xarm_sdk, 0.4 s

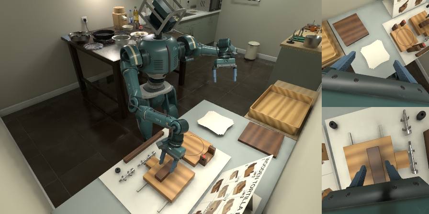R 624 -319 94, 8 -34 -94, -96 -28 2, 54. L 426 213 302, 46 -21 -86, -43 -90 0, 110. Base. Camera 1067 -632 824, -68 43 -59, 53 85 1
right.set_servo_cartesian([624.3, -319.2, 94.0, 178.9, -20.2, -73.4])
right.set_gripper_position(420)
left.set_servo_cartesian([425.7, 213.2, 302.3, -179.8, -30.2, -25.6])
left.set_gripper_position(850)
base.move(0.0, 0.0, 0.0)

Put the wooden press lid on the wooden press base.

right.set_servo_cartesian([624.0, -319.6, 92.0, 178.9, -20.2, -73.4])
right.set_gripper_position(497)
base.move(0.1, 0.1, 0.0)
